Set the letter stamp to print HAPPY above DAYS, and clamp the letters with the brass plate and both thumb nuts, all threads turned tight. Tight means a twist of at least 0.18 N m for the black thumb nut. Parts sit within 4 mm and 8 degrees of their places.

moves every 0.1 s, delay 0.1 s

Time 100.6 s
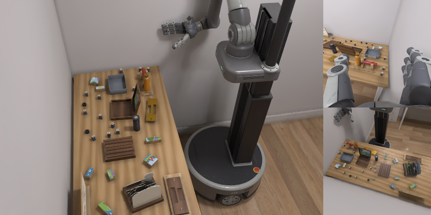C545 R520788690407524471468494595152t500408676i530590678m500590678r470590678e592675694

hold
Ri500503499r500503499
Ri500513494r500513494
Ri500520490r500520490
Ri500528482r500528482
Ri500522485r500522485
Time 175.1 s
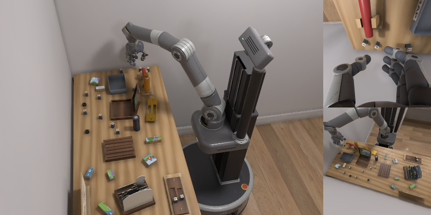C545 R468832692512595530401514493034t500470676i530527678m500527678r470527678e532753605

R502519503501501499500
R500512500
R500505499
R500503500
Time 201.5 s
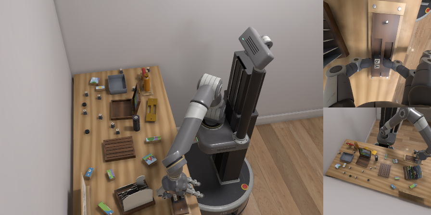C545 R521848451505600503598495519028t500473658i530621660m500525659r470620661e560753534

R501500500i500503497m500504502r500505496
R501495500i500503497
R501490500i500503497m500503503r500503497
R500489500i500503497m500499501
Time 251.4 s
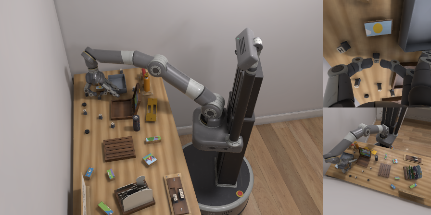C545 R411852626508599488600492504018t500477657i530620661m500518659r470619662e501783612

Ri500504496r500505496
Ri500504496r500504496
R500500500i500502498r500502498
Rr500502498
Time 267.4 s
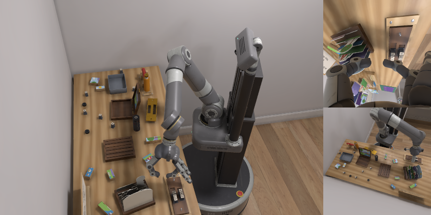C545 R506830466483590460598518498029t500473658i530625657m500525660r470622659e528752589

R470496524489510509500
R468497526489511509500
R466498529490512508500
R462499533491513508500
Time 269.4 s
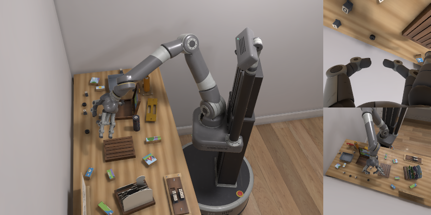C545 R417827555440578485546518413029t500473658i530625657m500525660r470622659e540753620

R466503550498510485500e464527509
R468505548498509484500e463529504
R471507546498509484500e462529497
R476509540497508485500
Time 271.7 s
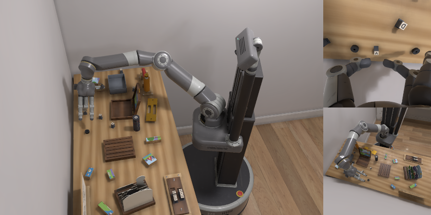C545 R394843593479597487527493404029t500473658i530625657m500525660r470622659e505782621

R501515500499499500500t500506497i500495504m500490496r500499500
R500517500t500502499i500500501m500497499r500503497
R500516500t500506498i500497503m500491496r500501499
R500513499t500499501i500502498m500500501r500506495
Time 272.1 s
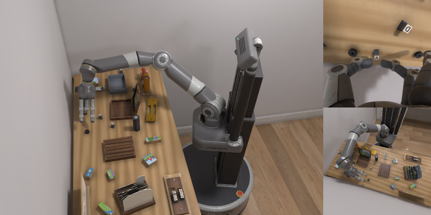C545 R394849593479597486527492404019t500476657i530622659m500519658r470619662e506783623

R500508500t500499501i500502498m500503502e501505506
R500504500r500505496
Rt500499501r500503497
hold
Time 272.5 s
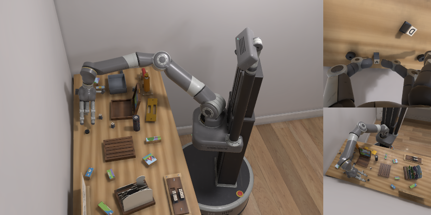C545 R394853593479597486528492404021t500476658i530624657m500521660r470623658e505785624

hold
Rt500506500m500496500
Rm500495500
Rt500506500
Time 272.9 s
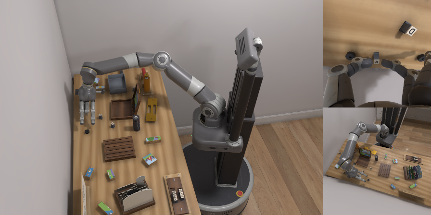C545 R394853593479597486528492404019t500478658i530624657m500520660r470625657e505785624

Rt500504500m500495500
Rt500503500m500495500
Rt500503500m500495500
Rt500504500m500495500
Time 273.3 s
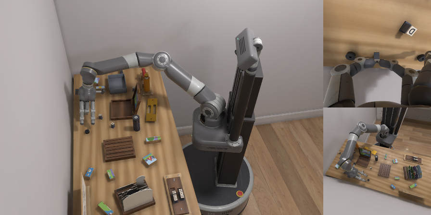C545 R394852593479597486527492404009t500482658i530624657m500514660r470625657e505785624

Rt500500499i500499501m500498499r500499501
R500500500t500501498i500496504m500496498r500493506
R500499500i500494505m500496497
R500496500t500504498i500492506m500495498r500492506
R500493500i500492506r500492506
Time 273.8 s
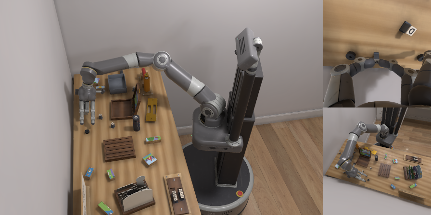C545 R394852593479597486527492404008t500482658i530621660m500513660r470620661e505785624

R501489499500500501500i500492506r500492506
R501480498501499502500r500492505
R503472495501499504500i500493505r500493504
R506475488502500510500i500493504r500495503
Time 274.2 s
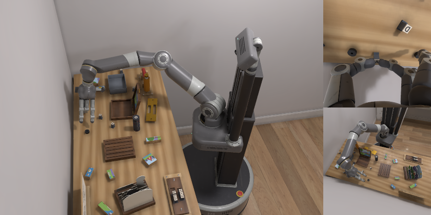C545 R394847593477596487528494404008t500483658i530612667m500514661r470611668e506782623

R508481483504500516500
R511483478504499518500
R514487472503499519500e537470506
R516491467503498521500e537470500
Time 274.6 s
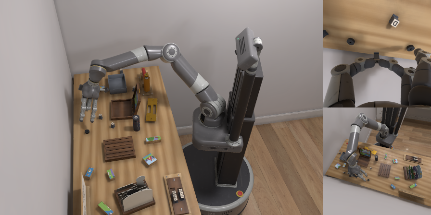C545 R397837586458590491529504404007t500483658i530605671m500514661r470606670e519770626

R520494461502497520500e535469491
R526495453500495517500e533469481
R531497449499494513500e529472475
R533498448498493506500e521481479
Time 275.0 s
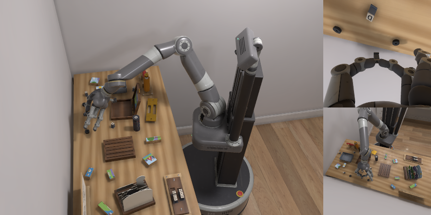C545 R405834569434575492530516406007t500483658i530605671m500514661r470606671e534756621

R534499449498493501500e514488485
R535499452498493499500
R537498452498492496500
R539499455498492491500
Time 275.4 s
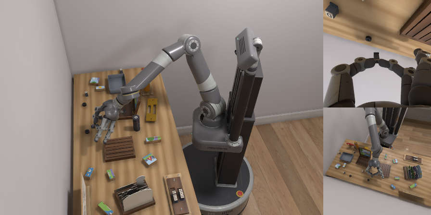C545 R420833546431571483538516409007t500483658i530605671m500514661r470606671e542749613

R538501458500492485500
R536503462502491478500
R533507466504492473500
R527513474505493472500
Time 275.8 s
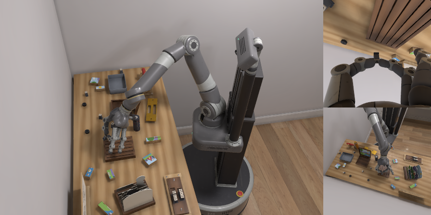C545 R438834527450583476551507414007t500483658i530605671m500514661r470606671e538751614

R520519481505494476500e457524487
R511525489503496484500
R506526495502498492500
R503519498501500496500t500503499m500494497r500499500
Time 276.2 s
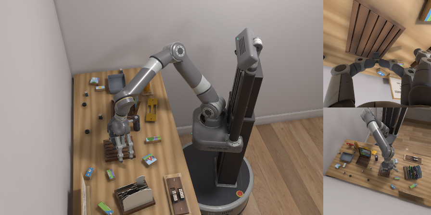C545 R447842518481596479559494419007t500483658i530605671m500514661r470606671e521760609

R501512500
R500506501500500500500
R500506500
R499506500
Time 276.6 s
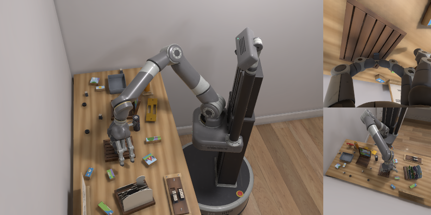C545 R448848518484597480559493419008t500483659i530605671m500513660r470605671e519762609

R500507500
R500509500
R500512500
R500512500
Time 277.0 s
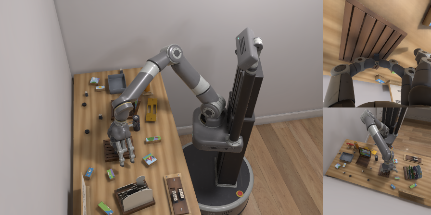C545 R448849518484597480559493419008t500482658i530605671m500514659r470605671e518762608

R500512501
R500512501
hold
R500503500m500493498
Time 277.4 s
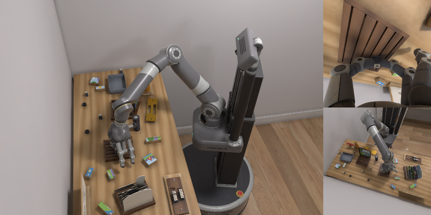C545 R448852518484597480559493419010t500482658i530605671m500515660r470605671e518763609

Ri500502499r500502499
Rt500504498i500503499r500503499
Rm500493497
Rt500502499i500501500m500495498r500501500
Rt500501500i500498501m500499500r500498501
Rt500499500i500497501m500501500r500497501
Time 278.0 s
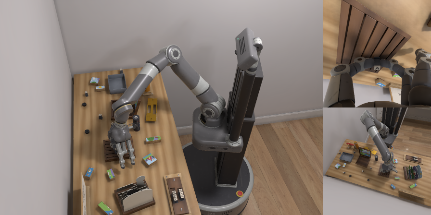C545 R448852518484597480559493419011t500482658i530607670m500516661r470607670e517763609

Rt500497500m500503500
Rt500496500m500503500
Rt500493500i500504498m500507499r500504498
Rt500493500i500511493m500508499r500511493
Ri500515490m500506499r500515490
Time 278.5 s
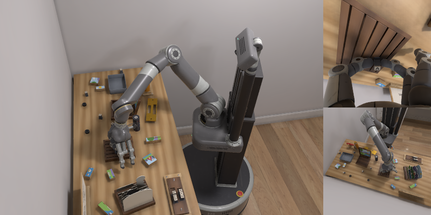C545 R448853518484597480559493419021t500477659i530607670m500521661r470607670e517764609

Rt500498499i500513491m500502499r500513491
Ri500509493r500509493
R500498500i500505496r500505496
R500492500i500502498r500503497
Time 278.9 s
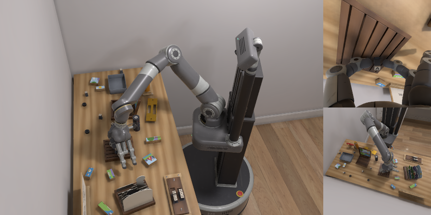C545 R448852518484597480559493419028t500474657i530622659m500525660r470622659e517764609

R500487500i500503497
R500484500
R500484500501504498500i500503497r500503497
R499485499501514495500i500504496
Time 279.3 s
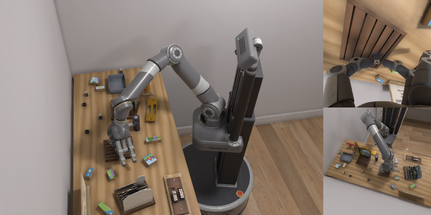C545 R448847518485597480558493419028t500473657i530622660m500524660r470621660e519762608

R499489499500522493500e500497487
R500492500500527493500r500505496e500497488
R500494500500529493500
R500494499500529493500r500503497
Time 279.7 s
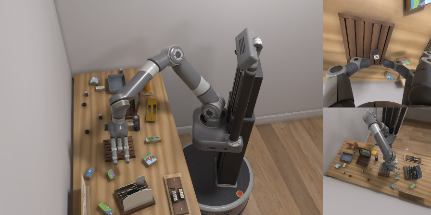C545 R448842518488598485525489404028t500473657i530622660m500524660r470624658e520760603

R499496500501529494500r500500499
R499496500501529494500
R500496499501528495500
R500496500501528495500r500501500
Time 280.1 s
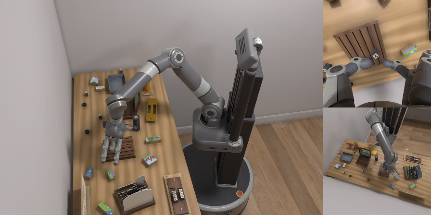C545 R448840518493599491479489403028t500473657i530622660m500524660r470624657e520758597

R500496500501529495500r500500501e498501490
R499498500502529496500r500500501e497501490
R499499500502528496500
R500500499502526497500
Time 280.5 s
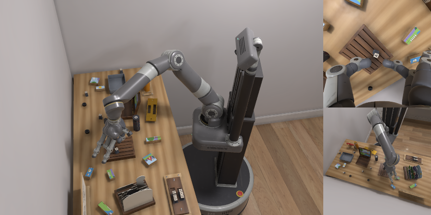C545 R448839518496600496438494421028t500473657i530622660m500524660r470625657e520758592

R500504500503521497500
R499510500503513498500
R499513500502506499500
R500509500
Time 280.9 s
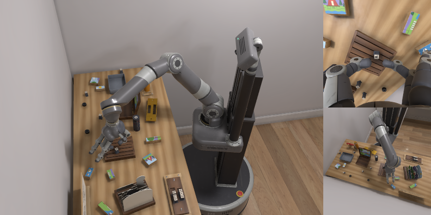C545 R448842518499600500419500441028t500473657i530622660m500524660r470623658e518759587

R500504501
hold
R500500500
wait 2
R500504500500500499500i500503497
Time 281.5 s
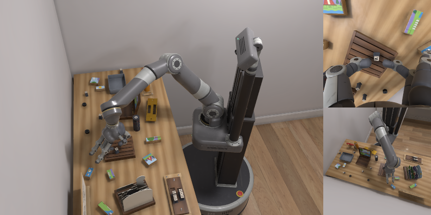C545 R448843518499600500419500441028t500473657i530622660m500524660r470623658e517760587

R501508501t500504499i500501499m500494498r500499500
R500509501t500503500i500503497m500497500r500501499
R500506500t500504499i500502498m500494498r500500499
Rt500501501i500504496m500501501r500504496
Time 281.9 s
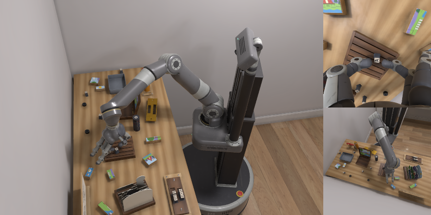C545 R448846518500600500419500441023t500475657i530621661m500521659r470621661e516761587

R501501500t500502499i500503498m500495498r500502498
Rt500499501i500505496m500502502
R500500500m500502501
Rt500503501m500498502r500505495
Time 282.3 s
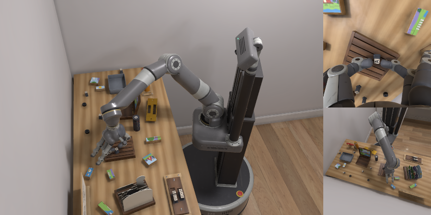C545 R448847518500600500419500441018t500477657i530622659m500519658r470619662e516761587

Rt500505500m500496500
Rm500495500
Rt500505500m500495500
Rm500495500
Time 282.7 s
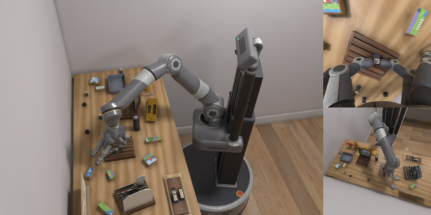C545 R448847518500600500419500441014t500480658i530623658m500517660r470619662e516761587

Rt500503500m500495500
Rt500504500m500495500
Rt500500499i500501499m500498499
Rt500502498i500498502m500496497r500502498
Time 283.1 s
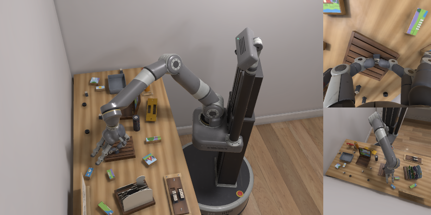C545 R448847518500600500419500441007t500483659i530623658m500513661r470619662e516761587

R500499500i500495504r500499501
R500496500t500504498i500494505m500495498r500498502
R500493500i500495504r500498501
R500489500
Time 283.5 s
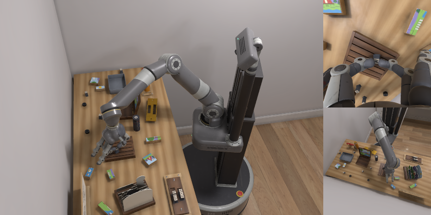C545 R448846518500600500419500441008t500482658i530616665m500513660r470617664e516761587

R501480499498500501500i500499500r500498501
R504472496497499504500t500503498r500494504e514490506
R508472492494493512500i500501499r500493505
R512477487491487519500
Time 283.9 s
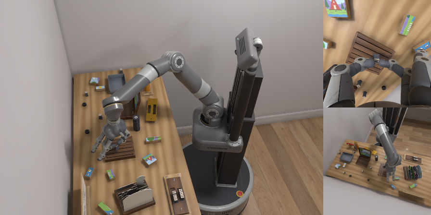C545 R449836516495600497420494440007t500483658i530610669m500513661r470612667e520758588

R516483485490484521500r500495503
R516489483491482522500
R515493483493482520500
R516494484495483518500
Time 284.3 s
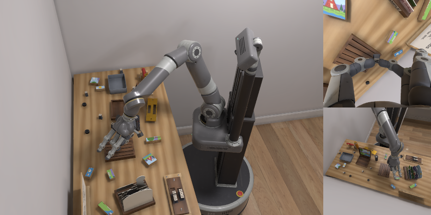C545 R454830509467592479445463425007t500483658i530609669m500513661r470606671e540746594

R515496484497483517500
R516498484498483516500
R516498484499484516500e522495505
R519497482501482517500e513498510
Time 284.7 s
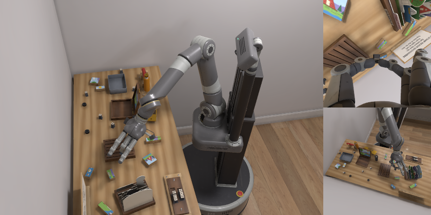C545 R461828502452580465477450417007t500483658i530609669m500513661r470606671e557741594

R523497478503478518500
R526497475506476517500
R528497474509475515500
R528496474511475513500
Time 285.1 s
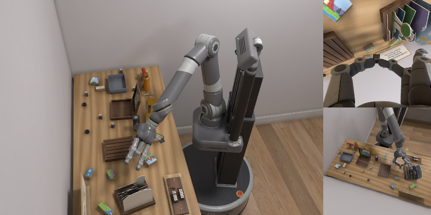C545 R471826491446570453519456412007t500483658i530609669m500513661r470606671e562740597

R529496476512476513500
R530497477511476513500
R531498477511476513500
R531497478512475512500
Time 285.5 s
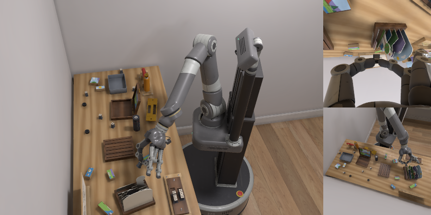C545 R484825480451568446558479421007t500483658i530609669m500513661r470606671e560741600

R531497480513475511500
R528498482514477508500
R526498483515478504500
R524499485517479501500
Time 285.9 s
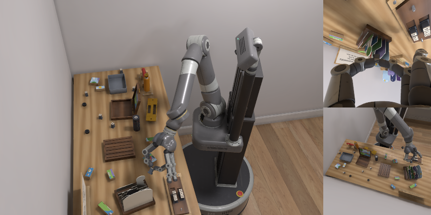C545 R498824471461574444585504447007t500483658i530609669m500513661r470606671e552743601

R521499488517480499500
R520500488517481497500
R517501489517482495500
R516501490517483494500
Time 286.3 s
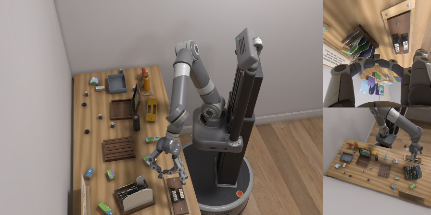C545 R508824466479587456597512477007t500483658i530609669m500513661r470606671e538747595

R515502492516485494500
R513504492516485493500e475517463
R512506492516486491500e474521458
R511509493517487489500t500503499m500494497r500499500
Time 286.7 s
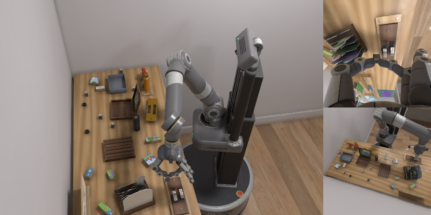C545 R514825463497597476600504504007t500483658i530609669m500513661r470606671e527753580

R512511493518488489500
R510518494515491490500
R507524496510495493500
R503521499505498496500
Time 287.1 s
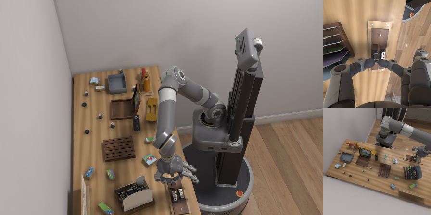C545 R519832460515599500597485518007t500482659i530609669m500513661r470605671e520763560

R501514500
R500508500
R500504500
R500503500
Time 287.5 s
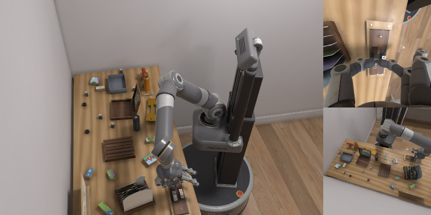C545 R520838460517598503597482519007t500482659i530609669m500513661r470605671e517767556

R500503501
R500502501
hold
hold
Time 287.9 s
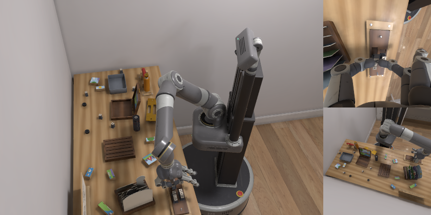C545 R520839460517598503597482519007t500482659i530609669m500513661r470605671e517767556

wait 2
R500501500500500502500
R501502499501500504500
R502501499501500504500
R501502499501500503500
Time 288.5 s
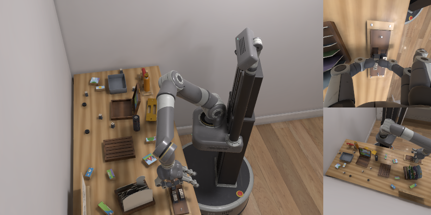C545 R520840460515599504597485518007t500482659i530609669m500513661r470605671e518766556

R500506500
R500510500
R500511501
R500511501
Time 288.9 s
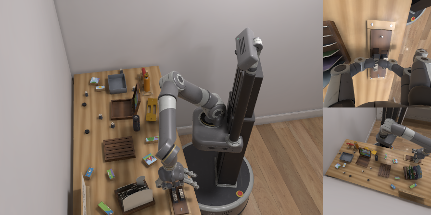C545 R520842460512599505598487518007t500482659i530609669m500513661r470605671e518766555

R500508500
R499506500e495504500
R500504500
R499503500
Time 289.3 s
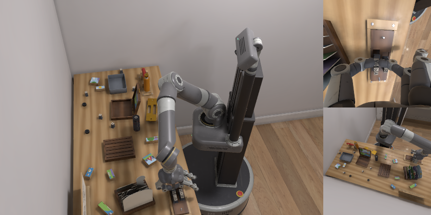C545 R520846460512599505598487518007t500482659i530609669m500513661r470605671e516768555

hold
R499501500
R499501500
R500501500
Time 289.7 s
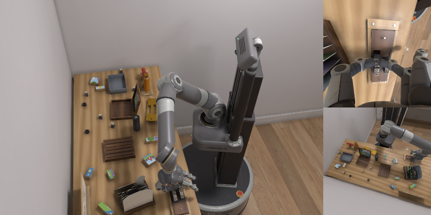C545 R520847460512599505597487518007t500482659i530609669m500513661r470605671e516768555

R501501500498500503500
R503501501497500506500
R503500501496500506500
R502500499495500504500
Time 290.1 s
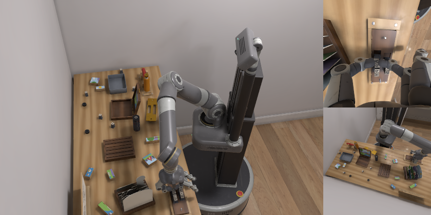C545 R520848460508600502598492518007t500482659i530609669m500513661r470605671e517767556

R501500499495500502500
R501499500496500501500
R500499499497500500500
R500500499
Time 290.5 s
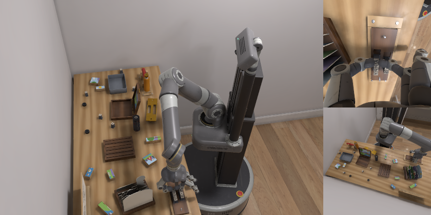C545 R521848459503600496598498519007t500482659i530609669m500513660r470605671e518764560

hold
hold
hold
R501500499501501501500
